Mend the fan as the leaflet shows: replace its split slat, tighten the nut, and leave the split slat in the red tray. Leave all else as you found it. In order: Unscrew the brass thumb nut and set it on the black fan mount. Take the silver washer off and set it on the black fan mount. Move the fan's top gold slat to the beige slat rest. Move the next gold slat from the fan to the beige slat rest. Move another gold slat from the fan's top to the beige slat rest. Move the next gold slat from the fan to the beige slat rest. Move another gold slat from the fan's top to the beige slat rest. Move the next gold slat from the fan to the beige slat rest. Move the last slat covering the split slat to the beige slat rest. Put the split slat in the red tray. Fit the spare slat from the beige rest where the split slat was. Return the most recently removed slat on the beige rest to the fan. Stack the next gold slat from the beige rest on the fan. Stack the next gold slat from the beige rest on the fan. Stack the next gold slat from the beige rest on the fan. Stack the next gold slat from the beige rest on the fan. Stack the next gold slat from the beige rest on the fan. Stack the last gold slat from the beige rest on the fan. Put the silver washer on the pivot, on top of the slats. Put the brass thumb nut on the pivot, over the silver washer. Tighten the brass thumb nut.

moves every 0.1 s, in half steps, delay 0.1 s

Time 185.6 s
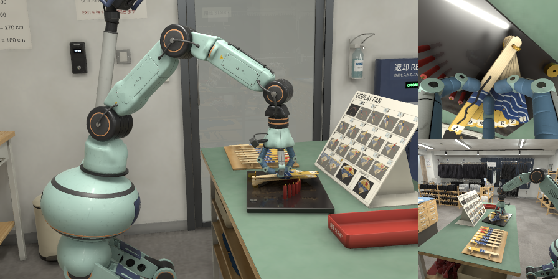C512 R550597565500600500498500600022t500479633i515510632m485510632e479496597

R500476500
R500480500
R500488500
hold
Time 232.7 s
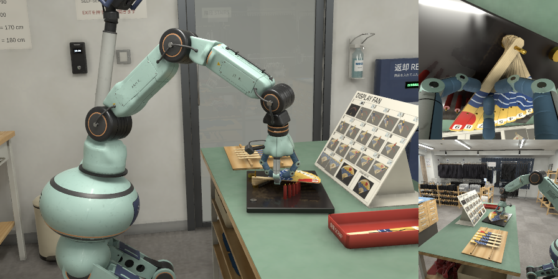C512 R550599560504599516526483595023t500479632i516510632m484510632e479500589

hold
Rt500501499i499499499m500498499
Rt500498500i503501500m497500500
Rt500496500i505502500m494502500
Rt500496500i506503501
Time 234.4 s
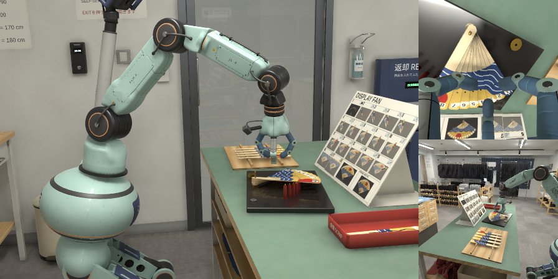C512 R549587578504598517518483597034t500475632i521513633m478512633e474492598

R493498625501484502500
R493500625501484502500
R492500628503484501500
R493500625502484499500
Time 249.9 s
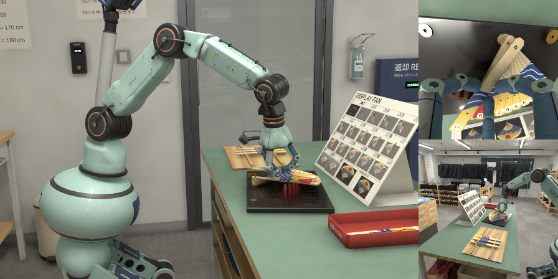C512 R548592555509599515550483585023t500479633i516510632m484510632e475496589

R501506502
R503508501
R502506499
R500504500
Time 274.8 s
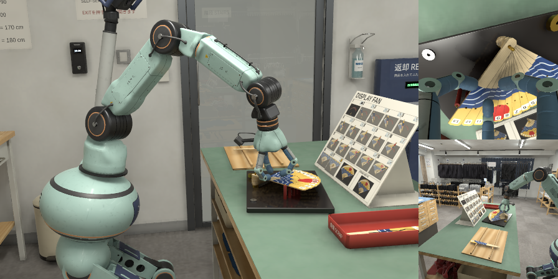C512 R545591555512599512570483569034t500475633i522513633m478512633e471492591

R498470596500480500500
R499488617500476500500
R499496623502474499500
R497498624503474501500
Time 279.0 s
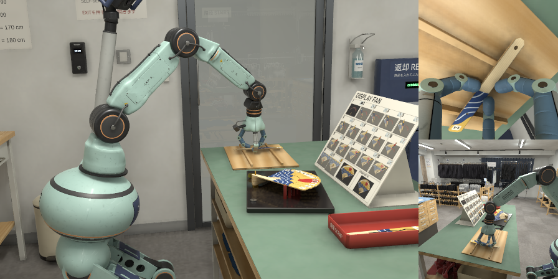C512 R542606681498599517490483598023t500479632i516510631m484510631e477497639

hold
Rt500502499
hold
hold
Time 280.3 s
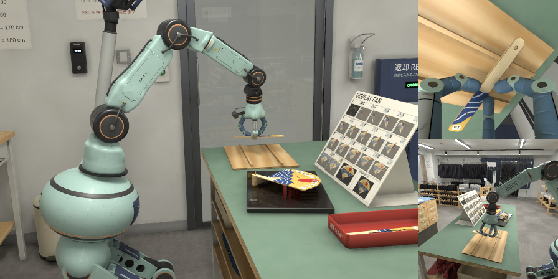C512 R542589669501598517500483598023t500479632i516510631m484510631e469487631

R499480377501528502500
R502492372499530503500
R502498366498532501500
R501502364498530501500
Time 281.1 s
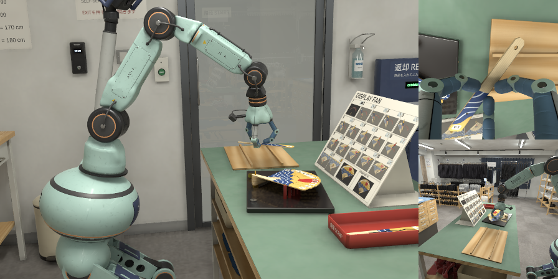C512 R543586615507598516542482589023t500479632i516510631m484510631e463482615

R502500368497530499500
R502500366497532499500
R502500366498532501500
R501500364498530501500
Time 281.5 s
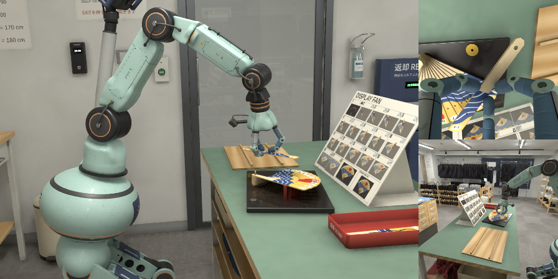C512 R543586586511598514561482577023t500479632i516510631m484510631e464483606

R503502370498530501500
R503506376498530501500
R501512387497526499500
R500524422497518499500
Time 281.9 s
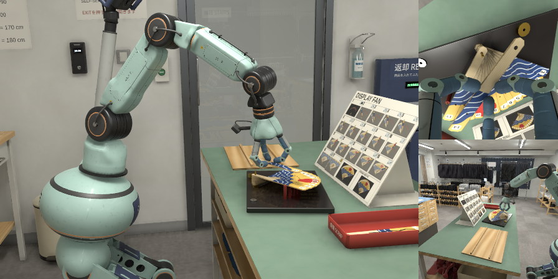C512 R543588555514598511578482560023t500479632i516510631m484510631e469489592

R502532463
R502524489498504501500
hold
hold
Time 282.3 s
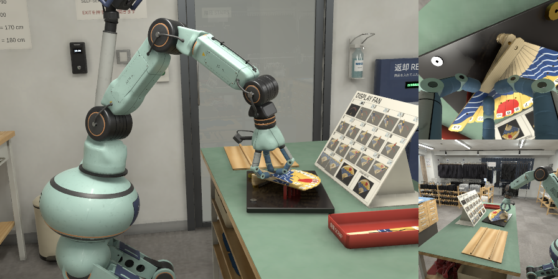C512 R544592550514599510581483556023t500479632i516510631m484510631e471492589

hold
R501504502
R501506502
R500508500
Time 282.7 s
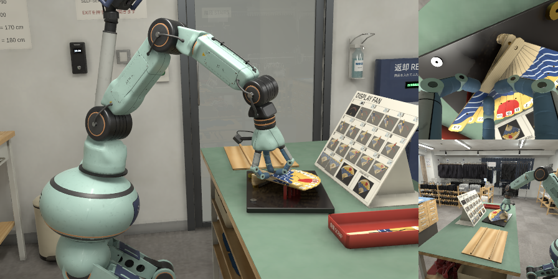C512 R544593550514599510581483556023t500479632i516510631m484510631e471492589

R500508500
hold
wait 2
R500502500
R500504500
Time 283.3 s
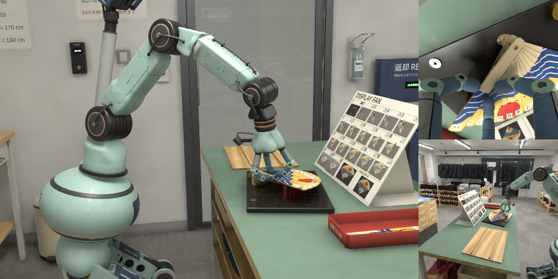C512 R544594550514599510581483556023t500479632i516510631m484510631e472492589

R500504500
R501506502
R500506500
R497504499
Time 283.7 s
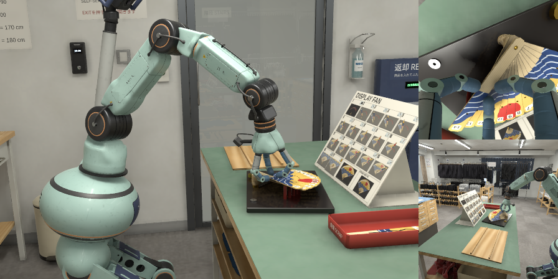C512 R544595550514599510581483556023t500479632i516510631m484510631e472493589

R497504499
R500506500
R502506499
hold
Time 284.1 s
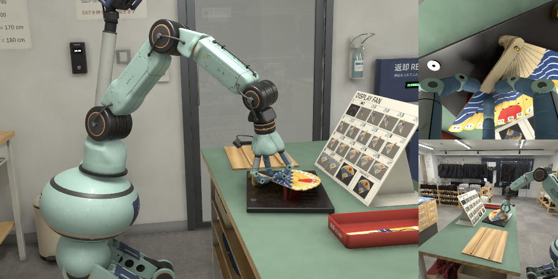C512 R543596550514599510581483556023t500479632i516510631m485510631e472493589

R500500500
hold
hold
hold
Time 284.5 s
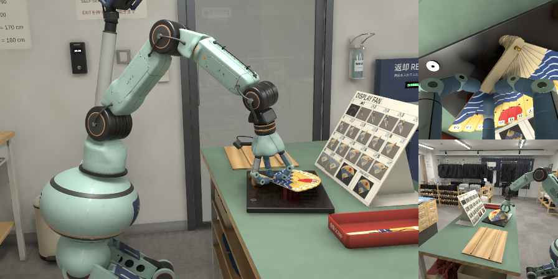C512 R544597550514599510581483556023t500479632i516510631m485510631e472493589

Rt500502500i499498500
Rt500500501i501500500m499500500
Rt500498501i504501501m496501501
Ri505502501m495502501
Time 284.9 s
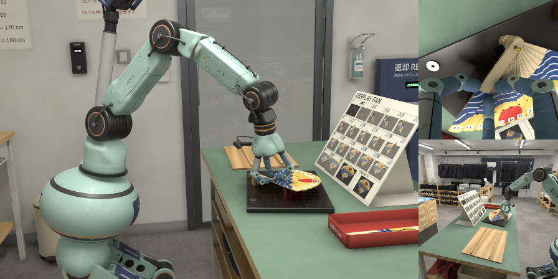C512 R544597550514599510581483556023t500479632i516510632m485510631e472493589

Rt500498500i505502501m495502501
Ri504502501m496501501
R500496500i503501501m497501501
R500486500
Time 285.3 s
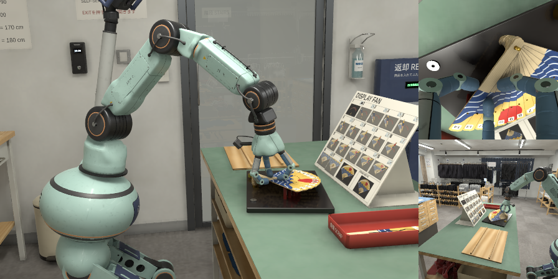C512 R544596550514599510581483556031t500476633i521512632m480512632e472493589

R490476491499490503500i500500501m500500501
R471466472494476506500i499500500m501500500
R452476449489460510500
R438498433484448514500
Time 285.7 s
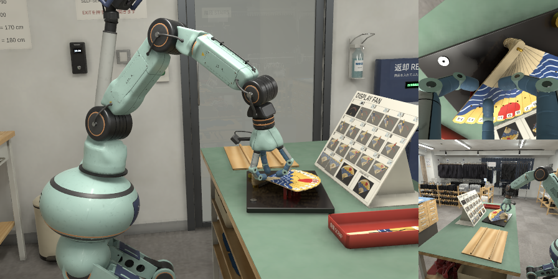C512 R541591547511599509576486564033t500476633i521512633m479512633e470492589

R441528436484450514500
R461556461491466510500
R481560481494482506500
R494538494
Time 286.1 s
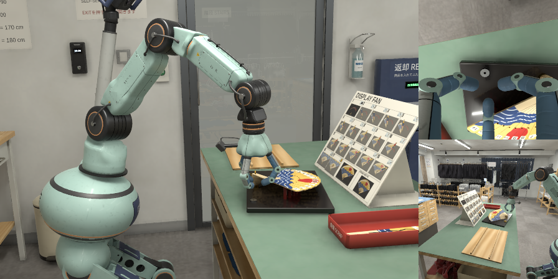C512 R529597535501600501551498586032t500476633i521512633m479512633e470493584

R499518498
R500506500
hold
hold
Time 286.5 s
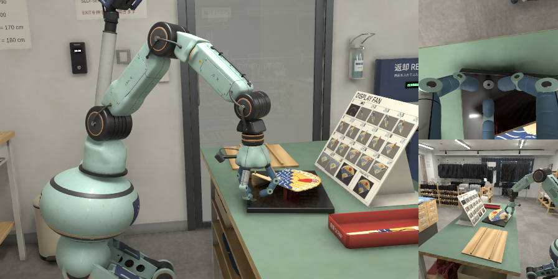C512 R528602534500600500549500587032t500476633i521512633m479512633e472495583

R500512500
R500522500t500502499i496498498m504498498
R500522500t500500499i500499500m501499500
R500514500t500502499i497498498m503498498
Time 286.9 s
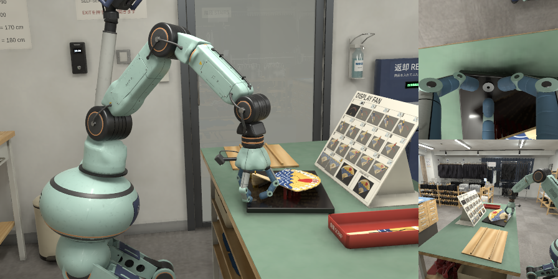C512 R528605534500600500549500587029t500477632i519511632m481511632e473496583

R500506500t500499501i501500501m499500501
Rt500501500i498499499m502499499
R500502500t500502500i497499499m503498499
hold
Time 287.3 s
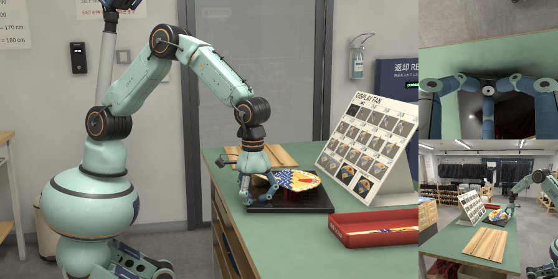C512 R528606534500600500549500587026t500478632i518510631m483510631e473496583

Rt500502499i497498499m503498499
Rt500502499i497498499m503499499
Rm502499499
Rt500502500m502499499
Rt500502500i498499500
Rm502499500
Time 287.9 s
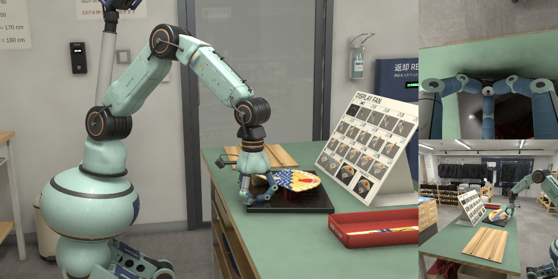C512 R528606534500600500549500587017t500482631i513508630m487508630e473497582

Rt500502500i498499500
Rm502499500
Rt500502500i498499500
Rt500502500m502499500
Rm502499500
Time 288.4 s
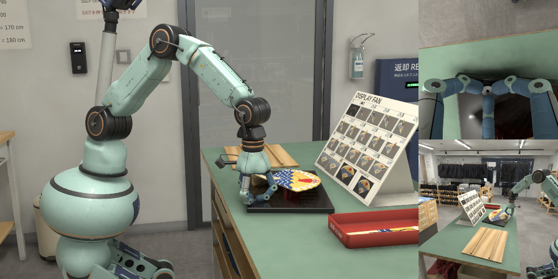C512 R528606534500600500549500587014t500483631i512507630m488507630e473497583

Ri498499499
Rt500502500i497499499m503498499
hold
R500500500
R500492500
R500480500
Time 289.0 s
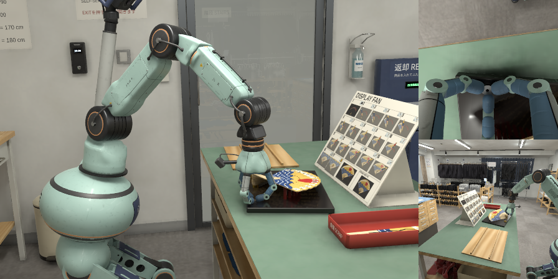C512 R528606534500600500549500587012t500485631i512507631m488507631e473496583

R500460500
R499442504
R503430520
R506430540i498498499
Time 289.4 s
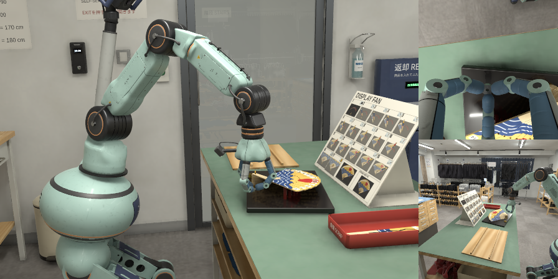C512 R528594536500600500549500587012t500485632i512507631m488507631e469492586

R511450566
R513478586
R514494595
R514500588
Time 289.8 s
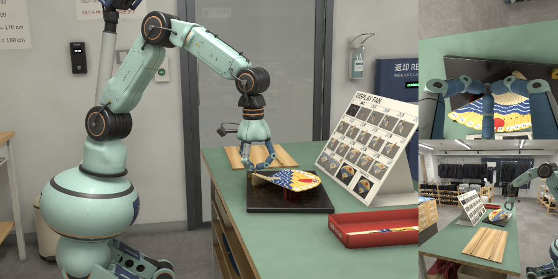C512 R531587553500600499549501587012t500485632i512507631m488507631e465486596

R511500568502500499500
R506500549
R504500524
hold
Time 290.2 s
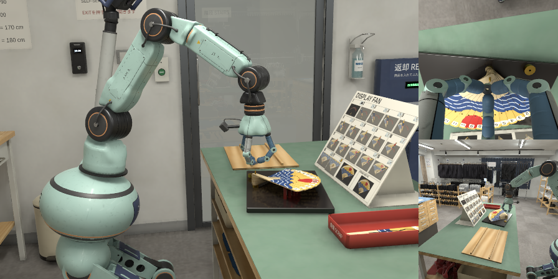C512 R533587564500600500549500587012t500485632i512507631m488507631e464484600

hold
hold
hold
R498504501
R500508500
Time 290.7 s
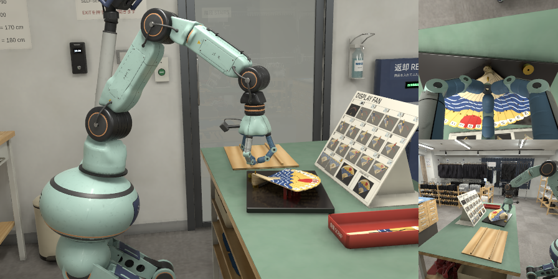C512 R533587564500600500549500587012t500485632i512507631m488507631e464484600

R500510500
R500510500
R500510500
R500510500
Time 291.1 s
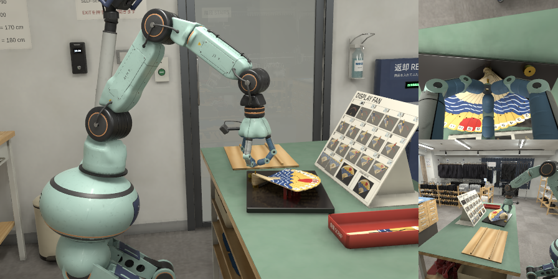C512 R533589564500600500549500587012t500485632i512507631m488507631e465484600

R500510500
R500510500
R500510500
R500510500
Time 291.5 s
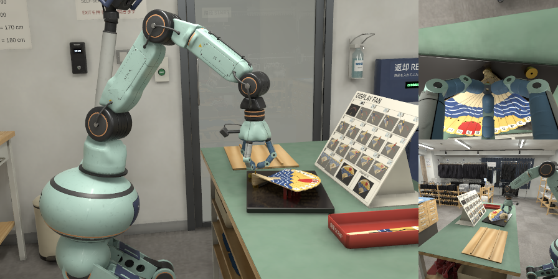C512 R533591564500600500549500587012t500485632i512507631m488507631e466485600

R500512500
R500512500
R500512500m503499499
R500510500
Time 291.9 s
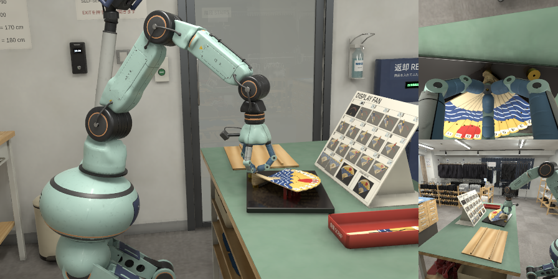C512 R533594564500600500549500587012t500485632i512507631m488507631e467486599

R500506500
Rm503499498
hold
hold
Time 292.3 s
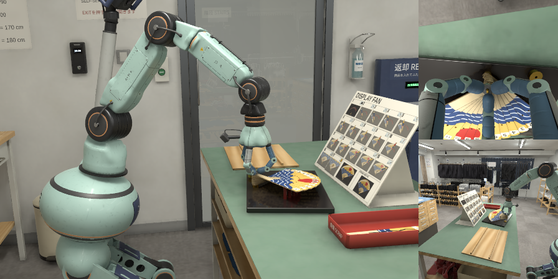C512 R533595564500600500549500587012t500485632i512507631m489507631e467486599

hold
Rt500501499i499499499m502499499
Rt500501500i499500500m501500500
Rt500498500i502501500m498501500
Rt500496500i504502500m496502500
